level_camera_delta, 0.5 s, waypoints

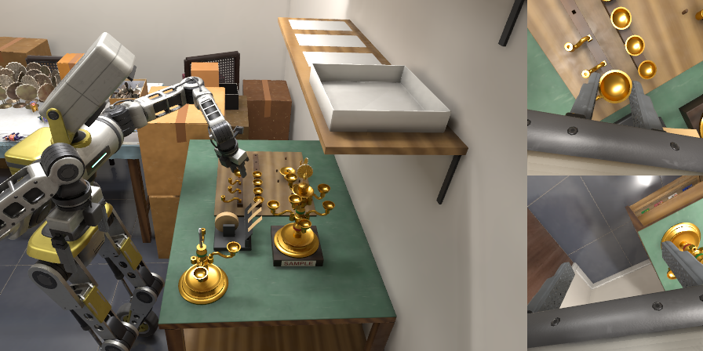R -341 618 582, 0 100 0, 21 0 98, 110. L -52 818 1157, 25 93 28, 77 -2 -63, 37. Base. Camera 966, 3 58 81, 100 -5 0

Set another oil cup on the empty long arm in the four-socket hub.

R500500500 L440459320498546499463 B500500500
